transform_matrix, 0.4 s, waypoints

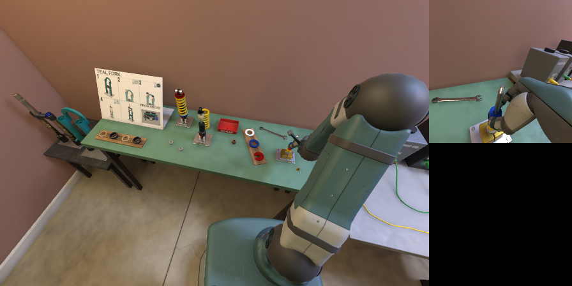R 534 -193 113, 42 25 -87, 52 -86 0, 12, tips 16 26 124, 16 62 125, 6 45 63. Base. Camera 14 176 798, 60 3 -80, 4 -100 0
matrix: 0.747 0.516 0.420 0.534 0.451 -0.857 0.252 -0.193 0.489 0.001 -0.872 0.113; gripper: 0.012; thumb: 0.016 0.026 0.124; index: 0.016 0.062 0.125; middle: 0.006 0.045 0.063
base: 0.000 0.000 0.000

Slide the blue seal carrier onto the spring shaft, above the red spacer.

matrix: 0.747 0.516 0.420 0.534 0.451 -0.857 0.251 -0.193 0.489 0.002 -0.872 0.113; gripper: 0.020; thumb: 0.016 0.020 0.124; index: 0.017 0.068 0.125; middle: 0.006 0.045 0.062
